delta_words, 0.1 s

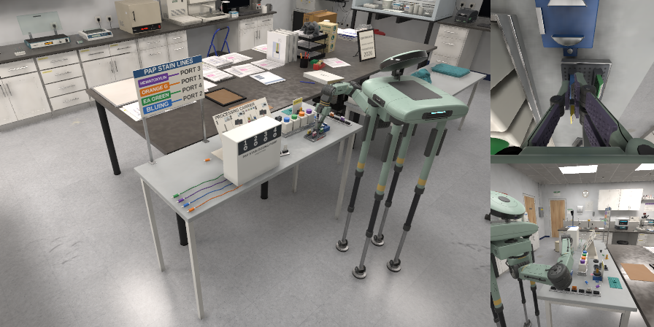R 475 1074 2073, -22 97 -13, 65 4 -76, 5. Base. Camera 2023, 0 55 83, 100 1 0

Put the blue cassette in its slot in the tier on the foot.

R down 1 tipaway 0 open 28 B500500500
